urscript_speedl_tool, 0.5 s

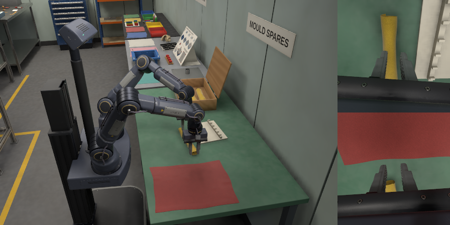R 109 857 1070, 0 100 1, -99 0 -15, 25. L 81 887 1323, 0 100 0, 99 0 17, 23. Base. Camera 948, -1 51 86, 100 2 0

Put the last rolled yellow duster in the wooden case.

speedl(in_tool([0.200, 0.033, -0.001, 0.00, 0.01, 0.00]), a=5) # right
rq_move(190) # right
speedl(in_tool([-0.072, -0.007, -0.005, 0.01, 0.00, -0.12]), a=5) # left
rq_move(131) # left
set_base([0.000, 0.000, 0.000])
